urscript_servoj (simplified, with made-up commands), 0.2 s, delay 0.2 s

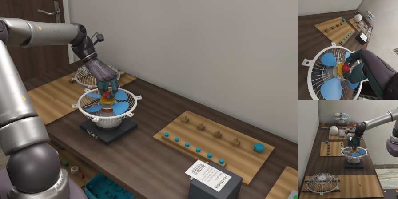R joints -74 47 -58 82 3 78 103, 490 213 158, 0 0 -100, 16 -99 0, 21, tips 15 29 124, 24 64 125, 5 64 125, -10 43 56, -22 42 51. Torso joints 635. Base. Camera -205 -542 751, 67 53 -52, 64 -77 3
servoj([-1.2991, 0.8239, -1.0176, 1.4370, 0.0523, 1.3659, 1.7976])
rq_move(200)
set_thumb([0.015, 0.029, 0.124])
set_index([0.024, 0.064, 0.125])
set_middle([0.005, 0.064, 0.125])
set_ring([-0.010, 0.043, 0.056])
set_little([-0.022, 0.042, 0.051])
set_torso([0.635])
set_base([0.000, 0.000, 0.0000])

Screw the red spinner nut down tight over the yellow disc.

servoj([-1.0919, 0.9826, -1.0274, 1.1496, 0.3048, 1.8227, 2.2316])
rq_move(239)
set_thumb([0.020, 0.051, 0.117])
set_index([0.022, 0.051, 0.121])
set_middle([0.006, 0.055, 0.122])
set_little([-0.021, 0.042, 0.051])
